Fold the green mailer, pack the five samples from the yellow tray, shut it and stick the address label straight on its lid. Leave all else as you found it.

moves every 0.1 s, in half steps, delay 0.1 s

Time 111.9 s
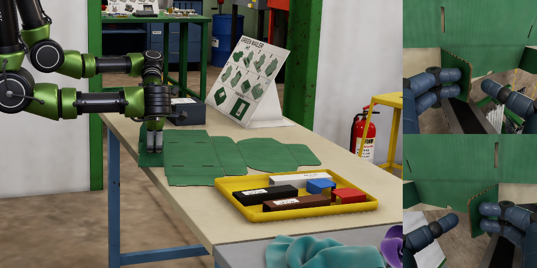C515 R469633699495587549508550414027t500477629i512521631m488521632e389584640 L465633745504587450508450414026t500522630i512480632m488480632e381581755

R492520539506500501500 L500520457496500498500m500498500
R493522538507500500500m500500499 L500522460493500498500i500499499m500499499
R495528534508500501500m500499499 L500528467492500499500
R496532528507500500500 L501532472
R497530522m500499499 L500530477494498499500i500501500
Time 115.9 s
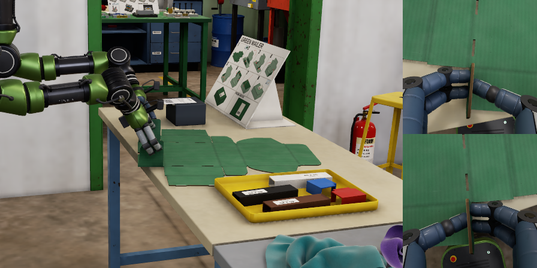C515 R472636692549587505510500400000t500493628i512507630m488507630e370583632 L466636752550587505510500400000t500508628i512493630m488493630e353584745

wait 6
R498498501501500502500 L499498498500500503500
R502498499498500514500 L502498499499500516500
R507500500497500530500 L504500499497500530500
R510498500496500541500 L509498498496500541500
R511498502496498545500 L510498500495500546500
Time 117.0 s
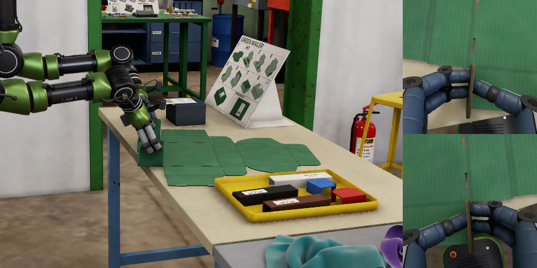C515 R472636692540592504510500400000t500493628i512507630m488507630e376584635 L466636752540591504510500400000t500508628i512493629m488493630e360584747

R511498502498500547500 L510498500495500546500
R511498502496500548500 L510498500495500546500
R516498501496500548500 L514498499496500548500
R518498501496498548500 L518498501494500549500
R521498502496500548500t500514490m500487491 L521500502494500549500
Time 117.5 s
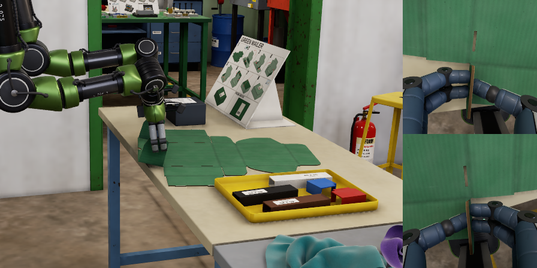C515 R474635692511599501510500400000t500493628i512507630m488507631e390584642 L468635752511599501510500401000t500508628i512493629m488493631e376583750

R522500503496500548500 L521502502493500548500
R522502503496500548500 L523504500495500546500
R524504502496500545500 L523506500496500541500
R524508502498500531500 L524510502497500530500
R527510502499500518500 L527512502498500517500
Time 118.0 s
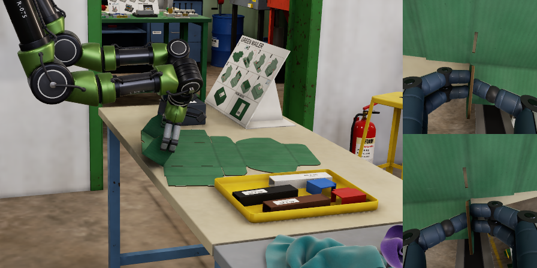C515 R479635692476597497510500401000t500493628i512507630m488507631e412579648 L473635752476597498510500401000t500508627i512493629m488493630e399575754

R527516502500500507500 L526518501
R528520504 L527522500t500487492
R528524504 L527526500
R527528502 L526530501
R524532502t500513491i500487490 L523534500
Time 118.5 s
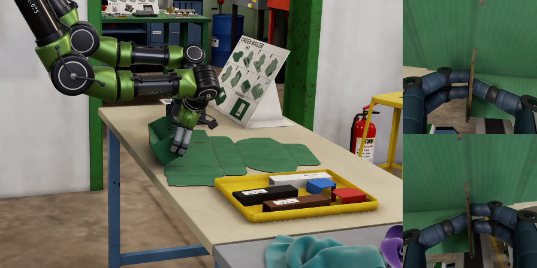C515 R484638693468595497510500401000t500493628i512507631m488508629e422575651 L478637753468595497510500400000t500507627i512493630m488493629e411568756

R520532503 L518534501
R511524502 L510526500
Lt500488493i500513491m500514492
hold
hold
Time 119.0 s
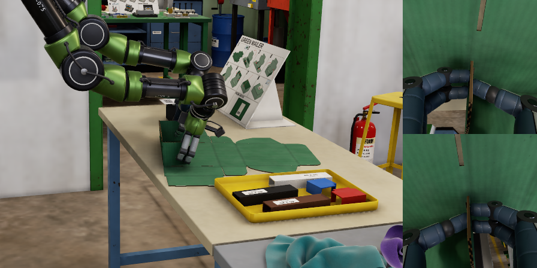C515 R489643693468595497510500401000t500493627i512507631m488508629e427572652 L483642753468595497510500400000t500507627i512493630m488493629e417564757

R497502500 L496504498
R497498500t500513492i500486489m500487493 L496502498
hold
L497502500
hold
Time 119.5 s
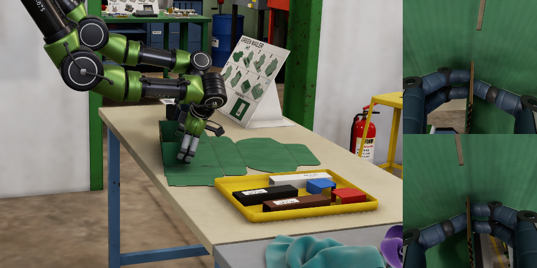C515 R488642693469595497510500401000t500493628i512507631m488507629e427572652 L482642753469595497510500400000t500507627i512493630m488493630e417564757

hold
Li500514490 B500497505
B500487519
B501476535
B502472542
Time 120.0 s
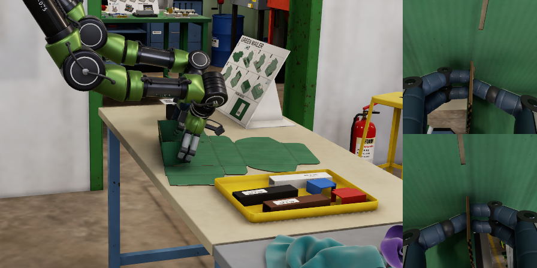C515 R489642696469595495516500401000t500493628i512507631m488508630e430572651 L480642756469595495515500401000t500507627i512493630m488493629e414564756

B501476536
Rt500512493i500485488m500487493 B500486519
hold
hold
hold
